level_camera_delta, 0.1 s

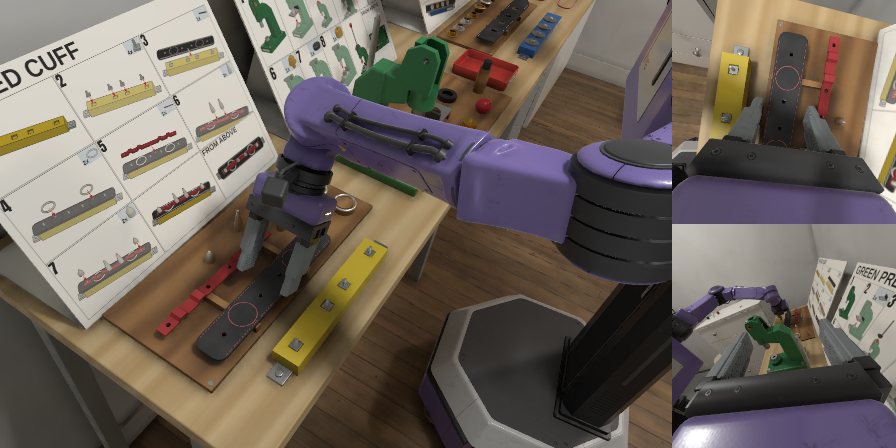R 154 299 964, -43 7 -90, -87 22 44, 94. L -36 521 418, -25 88 -41, -85 0 53, 58. Camera 574, 7 71 70, 100 -10 0

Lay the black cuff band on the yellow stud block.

R500500500 L501511500500500500500
